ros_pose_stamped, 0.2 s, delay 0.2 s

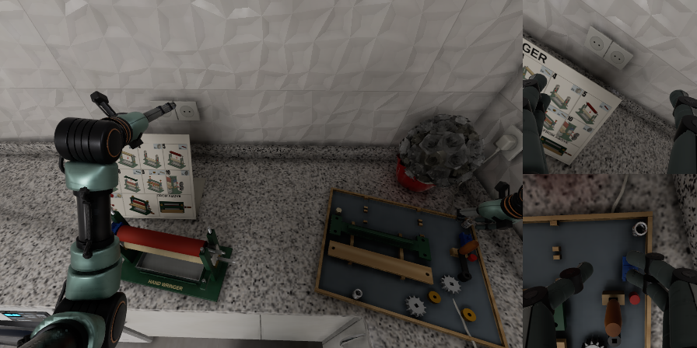R 511 -639 105, 30 -7 -95, -28 -96 -2, 35, tips 0 -27 145, 12 26 147, -12 25 147. L 634 282 385, 87 8 -49, 30 -87 39, 126, tips 0 75 145, 12 -74 147, -12 -74 147. Base. Head 0 49. Camera 135 -9 756, 66 0 -75, 0 -100 -1
right_pose: {position: {x: 0.5112, y: -0.6391, z: 0.1048}, orientation: {x: 0.977, y: -0.142, z: 0.158, w: 0.014}}
right_gripper: {position: 0.0353}
right_thumb: {thumb_x: 0.0000, thumb_y: -0.0269, thumb_z: 0.1452}
right_index: {index_x: 0.0115, index_y: 0.0255, index_z: 0.1465}
right_middle: {middle_x: -0.0115, middle_y: 0.0255, middle_z: 0.1467}
left_pose: {position: {x: 0.6337, y: 0.2821, z: 0.3852}, orientation: {x: 0.830, y: 0.236, z: 0.497, w: 0.096}}
left_gripper: {position: 0.1261}
left_thumb: {thumb_x: 0.0000, thumb_y: 0.0751, thumb_z: 0.1454}
left_index: {index_x: 0.0115, index_y: -0.0741, index_z: 0.1465}
left_middle: {middle_x: -0.0115, middle_y: -0.0741, middle_z: 0.1465}
base: {forward: 0.0000, left: 0.0000, turn_left: 0.000}
head: {pan: 0.000, tilt: 0.850}

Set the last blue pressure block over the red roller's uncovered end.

right_pose: {position: {x: 0.5101, y: -0.6349, z: 0.1080}, orientation: {x: 0.977, y: -0.142, z: 0.158, w: 0.017}}
right_gripper: {position: 0.0354}
right_thumb: {thumb_x: 0.0000, thumb_y: -0.0270, thumb_z: 0.1452}
right_index: {index_x: 0.0115, index_y: 0.0254, index_z: 0.1464}
right_middle: {middle_x: -0.0115, middle_y: 0.0253, middle_z: 0.1467}
left_pose: {position: {x: 0.6322, y: 0.2874, z: 0.3848}, orientation: {x: 0.829, y: 0.236, z: 0.497, w: 0.098}}
base: {forward: 0.0028, left: -0.0035, turn_left: -0.014}
head: {pan: -0.002, tilt: 0.850}
